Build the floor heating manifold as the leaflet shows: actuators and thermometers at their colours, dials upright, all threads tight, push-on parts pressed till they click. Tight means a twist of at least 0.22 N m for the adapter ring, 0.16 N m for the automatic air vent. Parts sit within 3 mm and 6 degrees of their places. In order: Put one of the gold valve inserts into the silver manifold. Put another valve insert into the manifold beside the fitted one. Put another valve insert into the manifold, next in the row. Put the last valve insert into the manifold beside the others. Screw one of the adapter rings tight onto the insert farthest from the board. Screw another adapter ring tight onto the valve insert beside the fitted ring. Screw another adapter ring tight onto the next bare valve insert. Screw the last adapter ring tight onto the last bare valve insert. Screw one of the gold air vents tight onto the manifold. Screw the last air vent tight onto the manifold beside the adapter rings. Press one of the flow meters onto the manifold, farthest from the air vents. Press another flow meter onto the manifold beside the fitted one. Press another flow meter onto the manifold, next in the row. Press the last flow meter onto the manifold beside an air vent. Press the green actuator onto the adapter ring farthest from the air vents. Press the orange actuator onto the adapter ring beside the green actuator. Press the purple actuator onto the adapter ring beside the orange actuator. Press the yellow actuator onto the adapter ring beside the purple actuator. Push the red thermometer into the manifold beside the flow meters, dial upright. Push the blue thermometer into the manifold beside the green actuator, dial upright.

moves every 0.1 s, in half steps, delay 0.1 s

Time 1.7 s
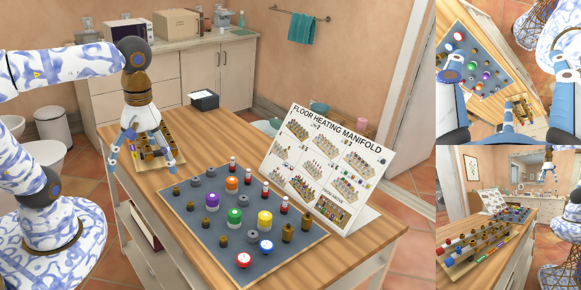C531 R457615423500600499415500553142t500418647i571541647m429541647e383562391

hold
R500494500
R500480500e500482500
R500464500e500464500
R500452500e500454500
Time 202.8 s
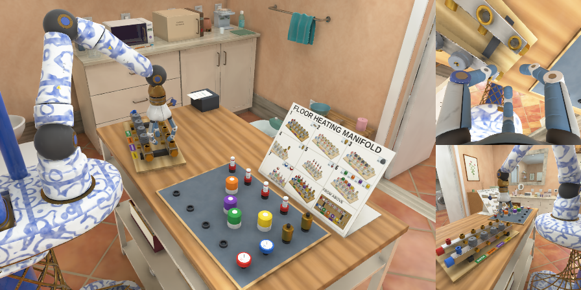C531 R449667535500600500555500416046t500469646i527515647m473515647e384558512

R582496433499440498500
R582496435499442498500e562500488
R582496435499442498500e563504487
R584496434499440498500e566506482
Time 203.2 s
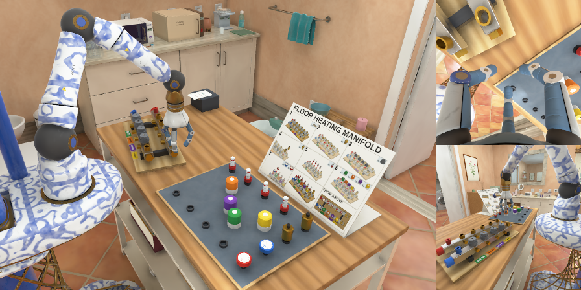C531 R466666521500600500585500448046t500469646i527515647m473515647e399557508

R584496434501440497500e566508477
R584496432501440497500e566510477
R584496432501440497500
R582496435499442498500
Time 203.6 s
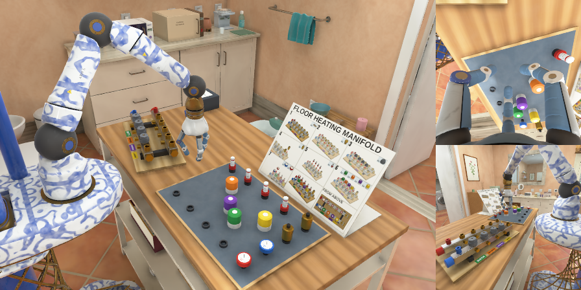C531 R484666506500600500599500489046t500469646i527515647m473515647e413559503

R582496435499442498500
R584496434501440497500
R584496432501440497500
R582496433501442497500
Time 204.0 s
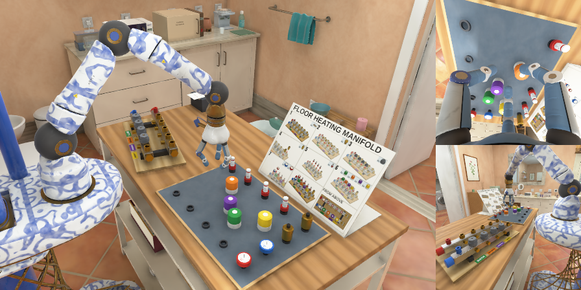C531 R501665492500600500594500533046t500469646i527515647m473515647e428563496

R582496433501442497500
R584496432501440497500
R582498435501442497500
R578504439501448497500e558550461
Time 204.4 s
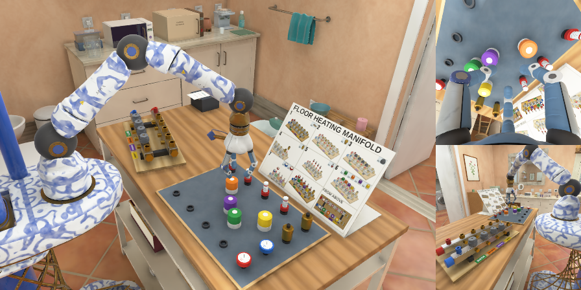C531 R519664477499600500571500570046t500469646i527515647m473515647e442570487

R569510444500458496500
R552518457499476496500
R533524473
R515518490
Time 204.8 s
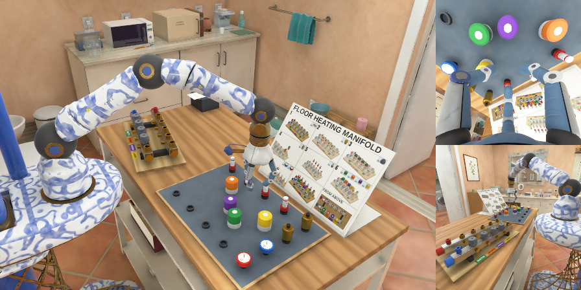C531 R531667466500600500552500586046t500469646i527515647m473515647e453580479

hold
hold
hold
B501499500
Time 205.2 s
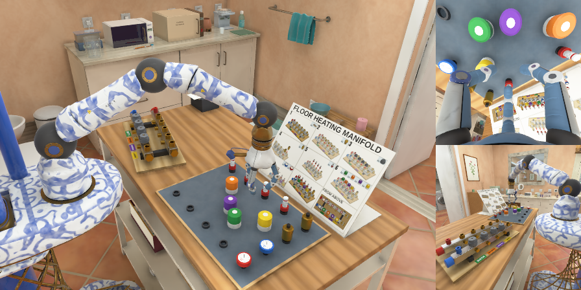C531 R532669466500600500552500585046t500469646i527515647m473515647e455583478

B504493499
B511481499
B518468499
B523458499
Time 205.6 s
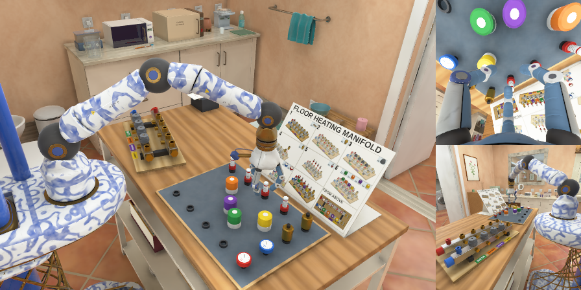C531 R538668463501600500552500585046t500469646i527515647m473515647e459583476

B527452499
B528450499
B526454498
B522461498
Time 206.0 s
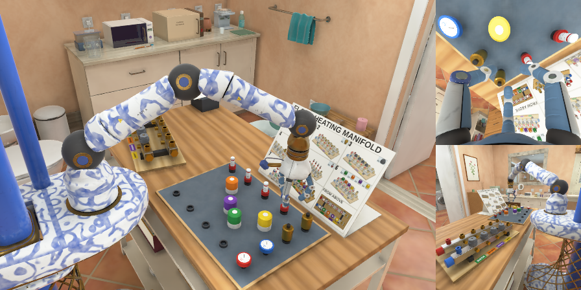C531 R559669451500600500552500585046t500469646i527515647m473515647e479583466

B516471499
R498498501 B508484500
hold
hold
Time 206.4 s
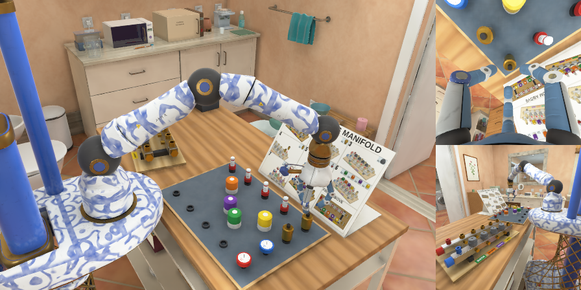C531 R569669445500600500553500585046t500469646i527515647m473515647e491583459

hold
hold
hold
hold
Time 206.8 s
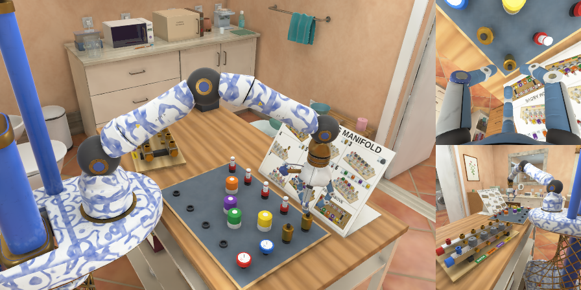C531 R569669445500600500553500585046t500469646i527515647m473515647e492583458

hold
R503512501
R503526503
R504536505
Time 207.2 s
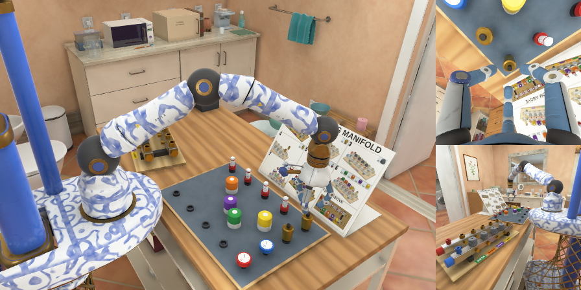C531 R569671446500600500553500585046t500469646i527515647m473515647e492583458

R503540503
R501546502
R501548502
R500542500
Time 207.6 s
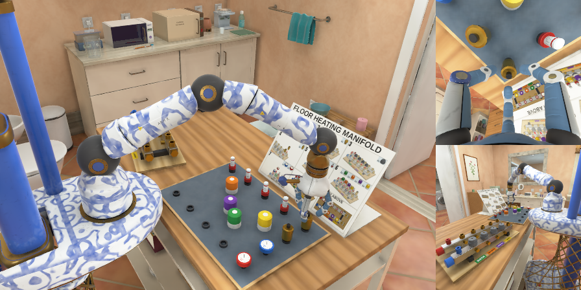C531 R570680446500600500553500585046t500469646i527515647m473515647e494587459

R500532500
R500518500
hold
hold
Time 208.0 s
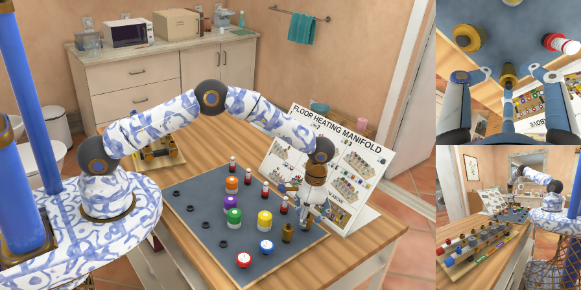C531 R570686446500600500553500585046t500469646i527515647m473515647e496590459

Rt500502500i497499500m503499500
Rt500504500i495498500m504498500
Rt500504500m504498500
Rt500504500i495497500m504497500
Rt500504500i495497500m504498500
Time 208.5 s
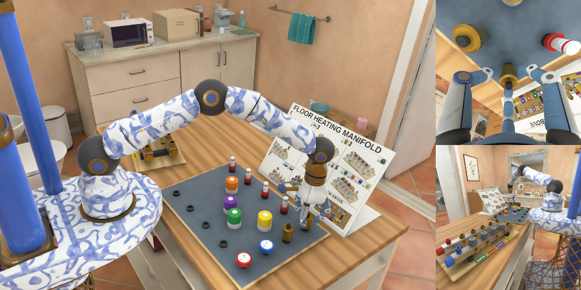C531 R570686446500600500553500585038t500473646i523513647m476514647e496590459

Rt500504500i495497500m504498500
Rt500504500i495497500m504498500
Rt500504500i495497500m505497500
Rt500504500i499500499m500500499
Rt500504498i493496496m506496497
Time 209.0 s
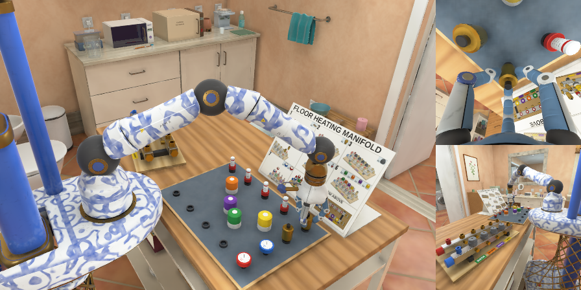C531 R570686446500600500553500585029t500477647i519511648m480512647e496590459

Rt500508496i486492493m513493494
Rt500512494i482489490m518490491
Ri483490491
hold
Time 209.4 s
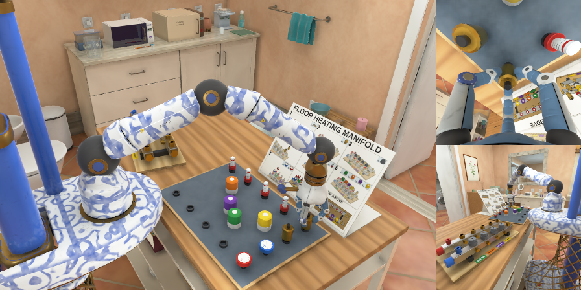C531 R570686446500600500553500585026t500478646i518510646m481511646e496590459

hold
R500482500
R498464501500498500500
R491446504500488500500
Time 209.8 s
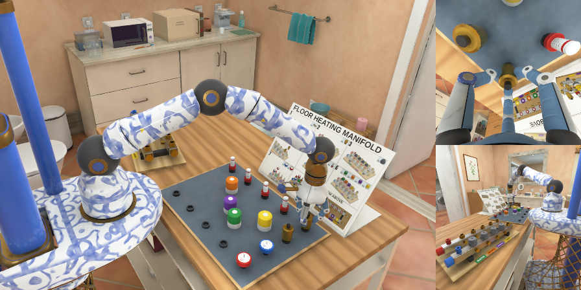C531 R570685446500600500553500585026t500479646i518509646m481511646e495590459

R482438509500478500500
R461438521500468500500
R441446531500462500500
R423460539500456500500
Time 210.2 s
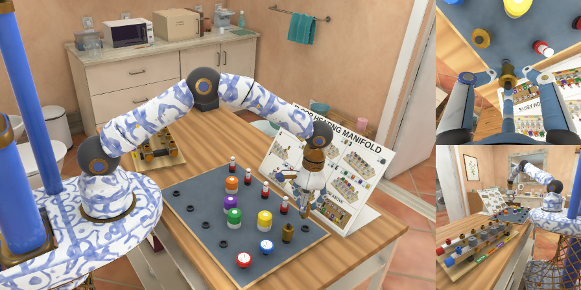C531 R565673449501600500540500592026t500479646i518509646m481511646e490580459

R411472546498452501500e433432521
R404482553499452503500e430438520
R402488558499452503500
R405492559501450502500i483492492
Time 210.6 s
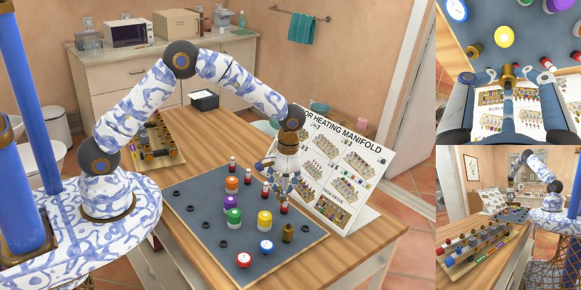C531 R548666458501600500507500600026t500479646i518509646m481511646e475565463

R408492562501450502500
R409490566498452501500
R411490570498452501500
R413490571499450503500
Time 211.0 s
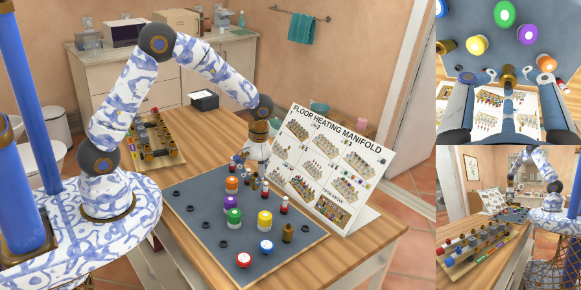C531 R528665472501600500471500596026t500479646i517510646m481511646e461555463

R416492572501450502500
R418492571501452502500
R418492573501452502500
R419490575501452502500
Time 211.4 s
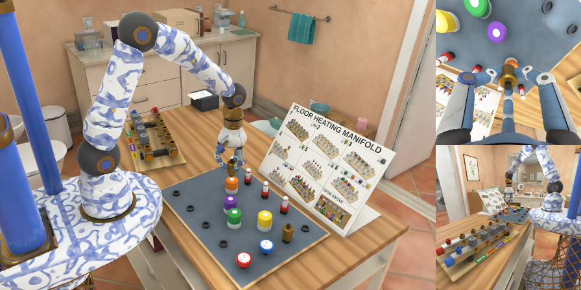C531 R511663488501600500439500579026t500479646i517510646m481511646e450550463

R420490577500452500500
R421492579500452500500
R422492578501452502500
R422492578501452502500
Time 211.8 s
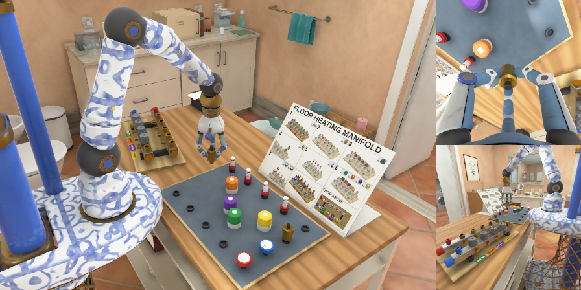C531 R496661502501600500417501556026t500479646i517510646m481511646e443548464

R425490579501450502500e479502523
R425490579501450502500
R425492579501452502500
R425492579500452500500
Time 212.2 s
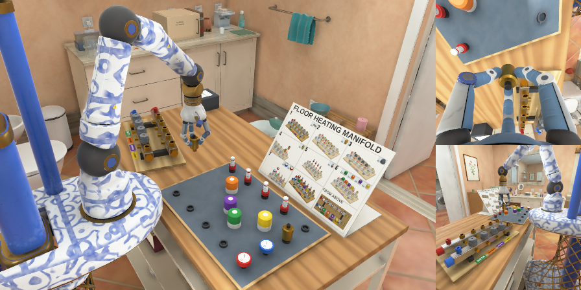C531 R478660522500600500402500519026t500479646i517510646m481511646e439548469

R428492580502454499500
R430498575503460501500
R438504568501468502500
R453514552501482502500
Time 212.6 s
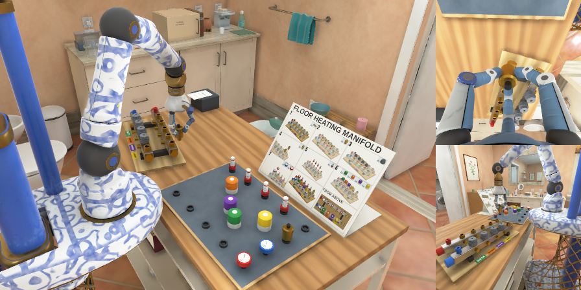C531 R462659539501600500401501485026t500479646i517510646m481511646e437550476

R468522535
R485516516
hold
hold
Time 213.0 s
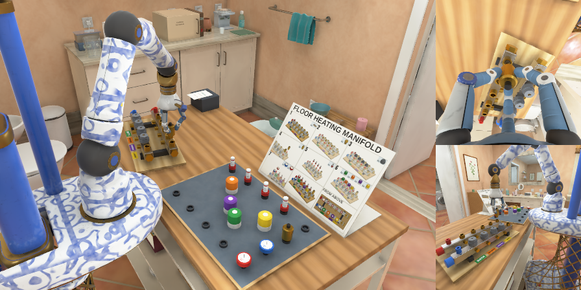C531 R455662547500600500403500477026t500479646i517510647m481511646e438554482

hold
hold
hold
R502512499
